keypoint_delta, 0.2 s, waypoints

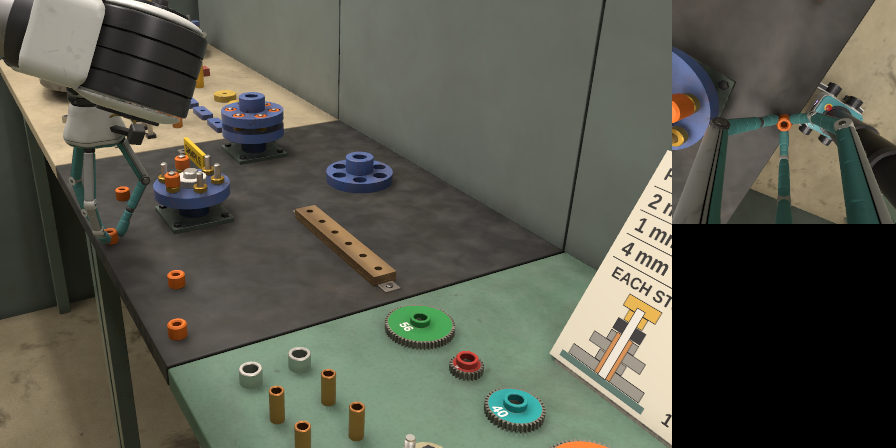R -335 506 999, 0 100 0, -87 0 -48, 17, tips 0 -15 198, 14 7 198, -12 7 198. Base. Camera 524, 0 44 90, 100 -1 0

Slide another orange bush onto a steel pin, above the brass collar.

R500500500487500493513500507t500515494i479489491m520488491 B500500500
